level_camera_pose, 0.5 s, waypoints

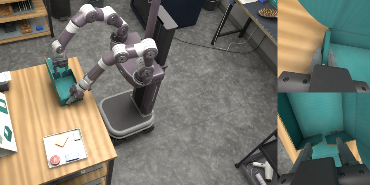R -327 1518 1217, -2 100 -2, -90 -3 -44, 62. L -254 1563 1009, -60 74 -30, -44 0 90, 14. Base. Camera 2400, 11 81 58, 99 -13 0
R418879554498600498410497456062 L437891502440574470456500590014 B500500500

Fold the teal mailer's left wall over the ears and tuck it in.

R419881554497600498410497456063 L437895502440574471457500590012
